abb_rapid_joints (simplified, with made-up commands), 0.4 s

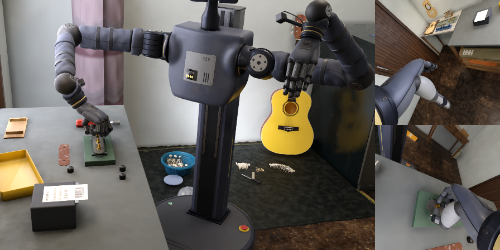R joints 99 61 -116 103 129 -63 -84, 432 -237 36, 0 0 -100, -34 94 0, 5, tips 18 32 106, 18 62 108, 6 43 74, -10 40 66, -21 39 59. L joints 18 92 30 117 97 -99 29, 374 410 347, 0 0 -100, -100 0 0, 96, tips 15 12 123, 21 -106 124, 4 -106 125, -13 -107 122, -28 -104 102. Torso joints 588. Camera 1607 669 740, -83 -39 -40, -45 89 6
T_ROB_R: MoveAbsJ [99.2,61.3,-115.6,102.8,129.3,-63.1,-84.5], v10, fine, tool0;
T_ROB_R: g_MoveTo 5.4;
T_ROB_R: Set_thumb [17.6,32.2,106.3];
T_ROB_R: Set_index [17.8,61.8,108.0];
T_ROB_R: Set_middle [6.3,43.4,74.2];
T_ROB_R: Set_ring [-9.9,40.3,66.2];
T_ROB_R: Set_little [-21.1,39.1,59.3];
T_ROB_L: MoveAbsJ [18.1,91.7,30.5,117.5,96.8,-99.5,28.7], v10, fine, tool0;
T_ROB_L: g_MoveTo 96.0;
T_ROB_L: Set_thumb [15.0,12.0,123.1];
T_ROB_L: Set_index [21.1,-105.7,124.2];
T_ROB_L: Set_middle [4.0,-106.2,125.3];
T_ROB_L: Set_ring [-12.6,-106.9,121.5];
T_ROB_L: Set_little [-28.2,-104.4,102.2];
Set_torso [587.5];

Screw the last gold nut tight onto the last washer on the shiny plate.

T_ROB_R: MoveAbsJ [97.4,46.1,-113.8,92.9,127.2,-89.3,-120.9], v200, fine, tool0;
T_ROB_R: g_MoveTo 5.7;
T_ROB_R: Set_thumb [17.6,32.1,106.3];
T_ROB_R: Set_index [17.4,61.7,107.9];
T_ROB_R: Set_middle [6.2,43.6,74.4];
T_ROB_R: Set_ring [-9.9,40.4,65.6];
T_ROB_R: Set_little [-21.6,39.1,58.8];
T_ROB_L: MoveAbsJ [18.1,92.1,30.5,117.2,97.1,-99.3,28.7], v10, fine, tool0;
Set_torso [585.2];
